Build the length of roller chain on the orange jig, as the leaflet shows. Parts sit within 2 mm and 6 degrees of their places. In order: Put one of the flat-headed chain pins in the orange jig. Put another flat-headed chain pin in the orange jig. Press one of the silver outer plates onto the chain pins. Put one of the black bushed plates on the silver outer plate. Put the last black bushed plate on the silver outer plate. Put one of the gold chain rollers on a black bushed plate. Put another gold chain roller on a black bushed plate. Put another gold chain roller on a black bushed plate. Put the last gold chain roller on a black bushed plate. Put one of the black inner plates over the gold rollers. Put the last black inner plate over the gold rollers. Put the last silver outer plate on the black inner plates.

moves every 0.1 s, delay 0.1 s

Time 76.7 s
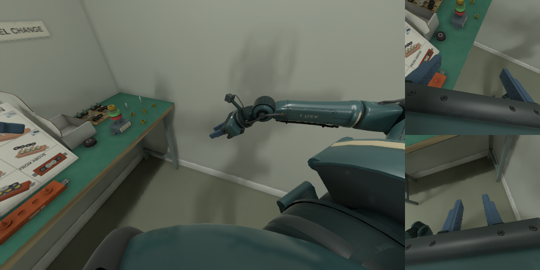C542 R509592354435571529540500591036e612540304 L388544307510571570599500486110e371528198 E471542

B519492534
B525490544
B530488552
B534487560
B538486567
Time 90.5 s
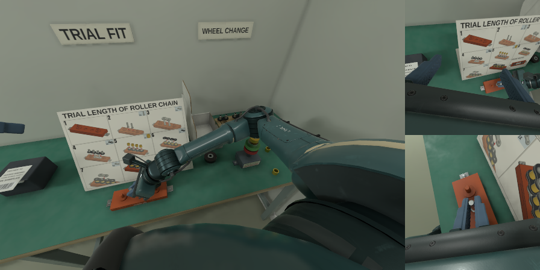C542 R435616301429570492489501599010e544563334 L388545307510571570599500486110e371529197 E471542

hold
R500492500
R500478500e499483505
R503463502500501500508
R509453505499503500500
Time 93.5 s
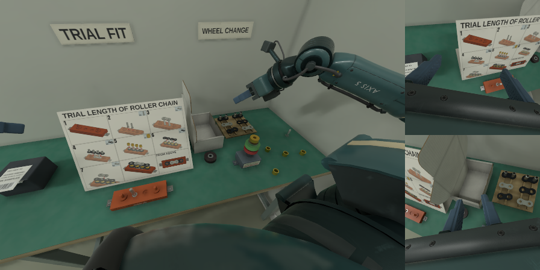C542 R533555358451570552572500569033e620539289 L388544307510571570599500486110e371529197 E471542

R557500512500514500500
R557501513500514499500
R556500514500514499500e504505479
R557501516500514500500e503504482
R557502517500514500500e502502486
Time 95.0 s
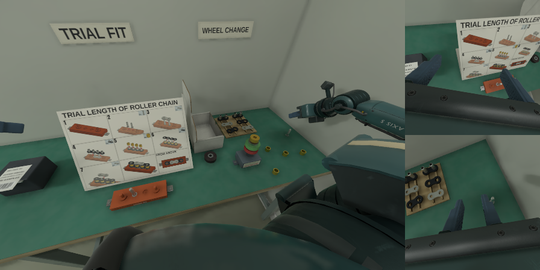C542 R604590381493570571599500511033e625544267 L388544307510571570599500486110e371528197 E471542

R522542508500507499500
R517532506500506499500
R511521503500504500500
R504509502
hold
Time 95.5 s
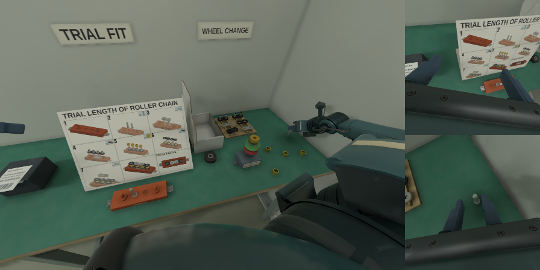C542 R614610385501569572600500499033e624546274 L388545307510571570599500486110e371529197 E471542

hold
hold
R501509508
R502518516500501501500
R501520516
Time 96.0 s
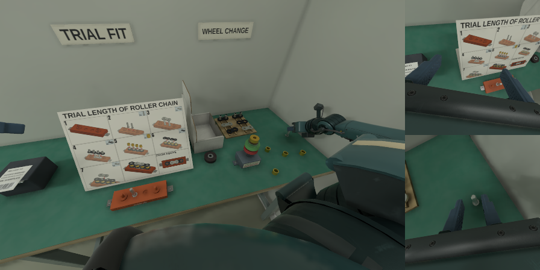C542 R614613387501569572600500499033e623546276 L388545307510571570599500486110e371529198 E471542

R501516510
R501512505
R501509503
R500506502
R500502500
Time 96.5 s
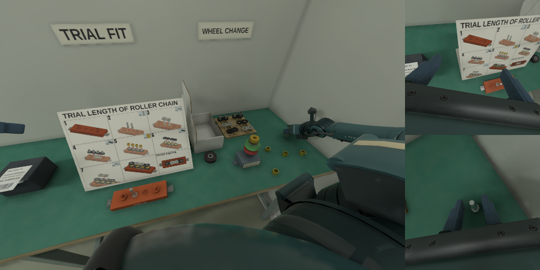C542 R615620391501569572600501498033e621545285 L388545307510571570599500486110e371529197 E471542

hold
R500500500500500500467
R500500500
hold
hold
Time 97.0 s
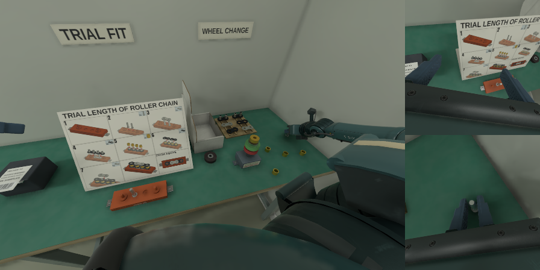C542 R615620391501569572600501498014e621545286 L388545307510571570599500486110e371529197 E471542

hold
hold
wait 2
R500486500
R500470500
R498456499
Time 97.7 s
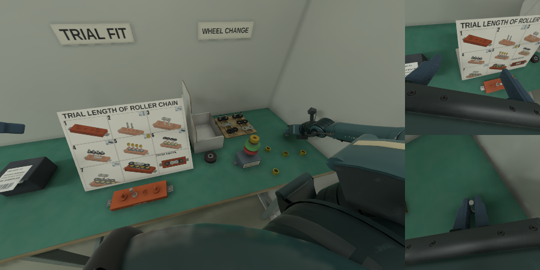C542 R615618391501569572600500498010e621545285 L388545307510571570599500486110e371529197 E471542

R496449498
R491447496500497500500
R485447494500494500500e503503486
R481448493500492500500e502504489
R479449492500492501500e501503492
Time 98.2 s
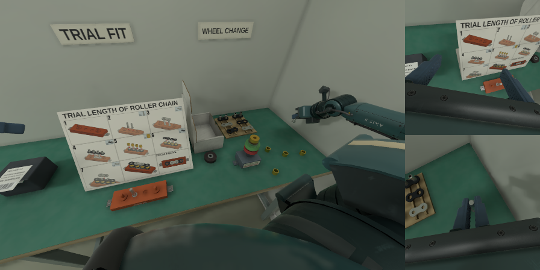C542 R611592389498570572600500502010e624544275 L388545307510571570599500486110e371529197 E471542

R478450491500492501500
R478449491500492500500
R478450490500492500500
R476451490500492500500e499501507
R469458487500490500500
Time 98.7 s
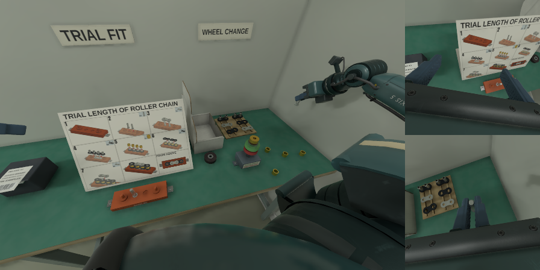C542 R600565384488570571599500517010e624545273 L388546307510571570599500486110e371529197 E471542

R461467483500488500500
R454480480500487501500
R449492478500487501500e499502503
R447498477500486500500
R446500478500486500500
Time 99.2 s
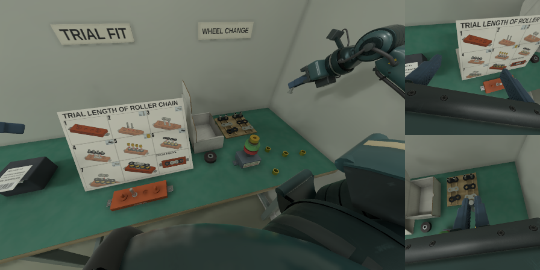C542 R579550374473569567593500537010e624544276 L388545307510571570599500486110e371529197 E471542

R445500479500486501500
R445500480500486501500
R445500481500485500500e495499519
R445500481500485500500
R445500482500486500500
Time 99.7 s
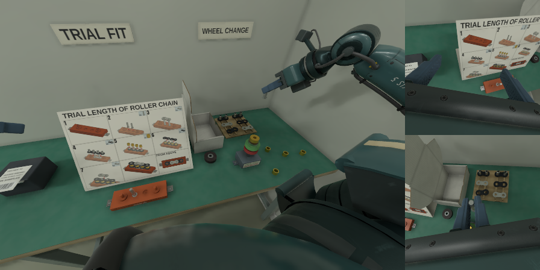C542 R550550362457569558580500560010e622543282 L388545307510571570599500486110e371528197 E471542

R445500483500486500500
R444500485500486501500
R443500485500486501500
R444500485500486500500
R445499483500486500500
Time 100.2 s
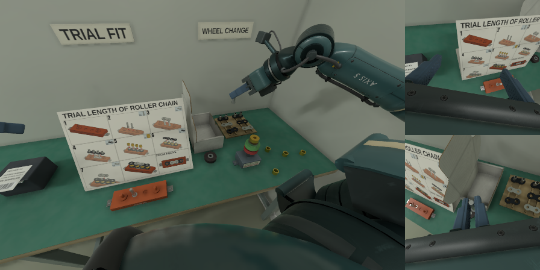C542 R520550353443569544562500578010e616538298 L388545307510571570599500486110e371529197 E471542

R446499481500487500500
R447499479500488501500e469488534
R448499477500488501500e467488532
R449499475500488501500e465488530
R450500472500488500500
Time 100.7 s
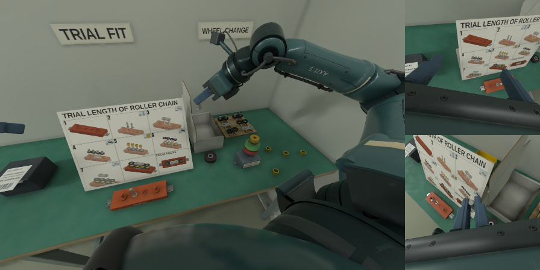C542 R489550341434569528540500592010e596531320 L388545307510571570599500486110e371528197 E471542

R451501470500488500500
R453507469500487500500
R457515469500487501500
R464528472500489501500e469505515
R471539475500491500500e473510512
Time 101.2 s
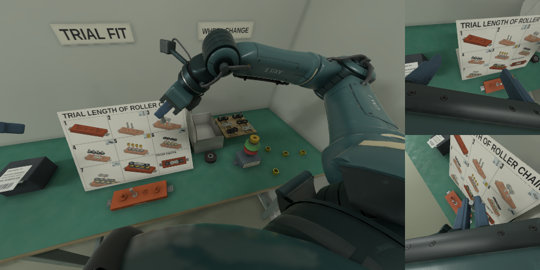C542 R464555324429569513518500598010e576530332 L388545307510571570599500486110e371528197 E471542

R476545478500491500500e477516510
R479548479500491500500
R481549480501491500500
R482550480501491500500
R482549481500491500500e479526504
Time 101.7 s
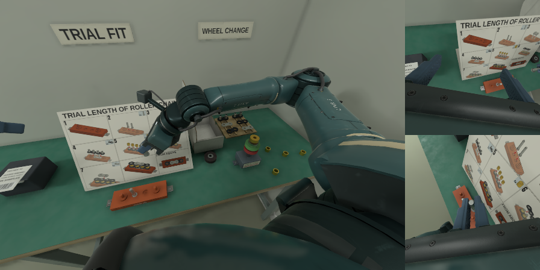C542 R453577313428569502503500600010e565538336 L388545307510571570599500486110e371528197 E471542

R482549482500492500500e478527502
R486550485500493500500e481529499
R490550489500495500500e486529497
R495542494e493526496
R499531497500499500500e497519496
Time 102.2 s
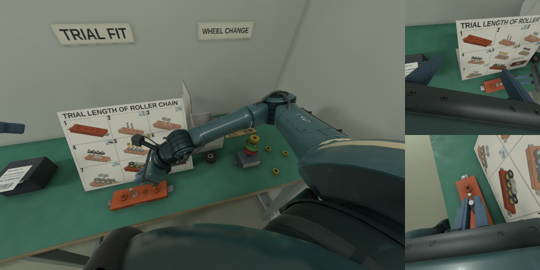C542 R445606304428569491488500599010e554556336 L388545307510571570599500486110e371529197 E471542

R501516500e500509498
R501506500
hold
R500499500
R500500500
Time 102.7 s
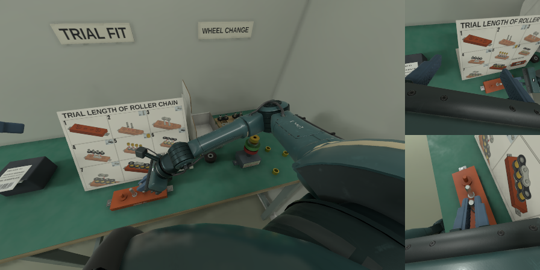C542 R445611304428569491488500599010e554558335 L388544307510571570599500486110e371528197 E471542

R499503500
R499507500
R500508501
R500507500
R500507500
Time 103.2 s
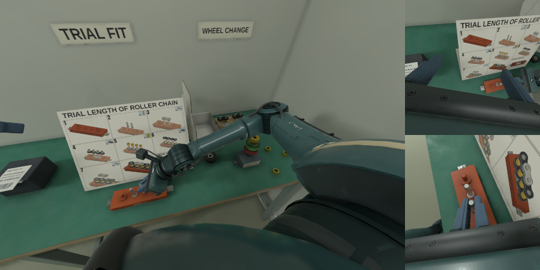C542 R444614304428569491488500599010e554560335 L388544307510571570599500486110e371528197 E471542

R500506500
hold
hold
R500500500
hold
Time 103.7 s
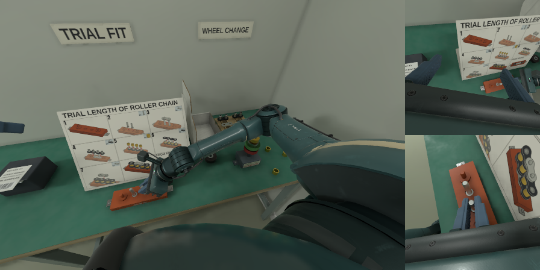C542 R444616304428569491488500599010e554561334 L388544307510571570599500486110e371528197 E471542

R500500500499500500510
R500500500499500500507
hold
hold
R500497500
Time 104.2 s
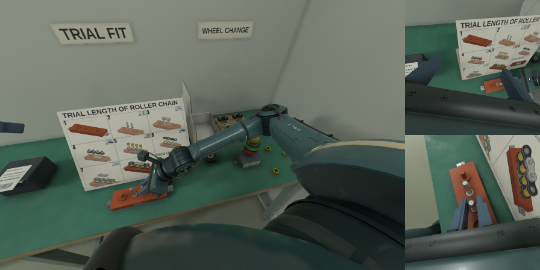C542 R444616304428569491488501599017e554561334 L388544307510571570599500486110e371528197 E471542

R500484500
R500471501500501500506e500480505
R502466502500505499500
R504468503499510497512
R506470505498515496500
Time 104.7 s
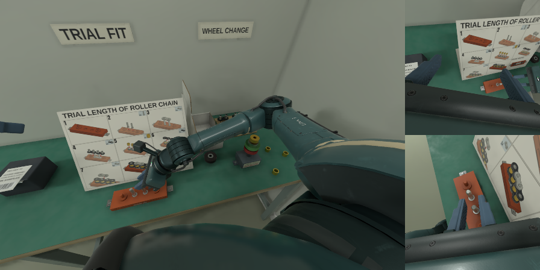C542 R445605304429570494493501600027e554555336 L388544307510571570599500486110e371528197 E471542

R507472506498518495506
R508473506498519494500
R509473506498519494500
R509474506498519495500e488480503
R509474506498519495500
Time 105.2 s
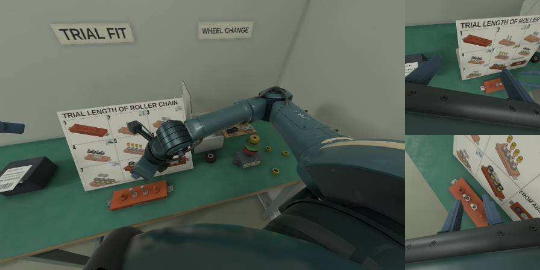C542 R450590308437577514526504596037e551550337 L388545307510571570599500486110e371528197 E471542

R510473504497519495500
R512474502497519494500
R513474500498519494500
R514473498498519495500
R516475498498519495500
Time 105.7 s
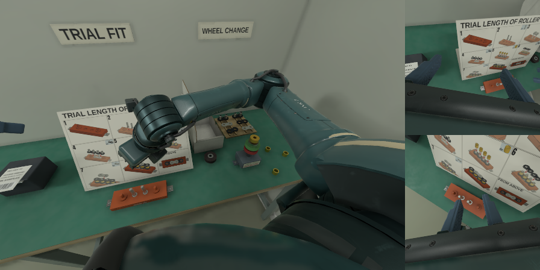C542 R457574309455584532561503579037e542536338 L388545307510571570599500486110e371528197 E471542

R519479501498519495500
R523484510498519496500
R526489519498519497500
R530495528499520498500
R533498534499520499500e534489499
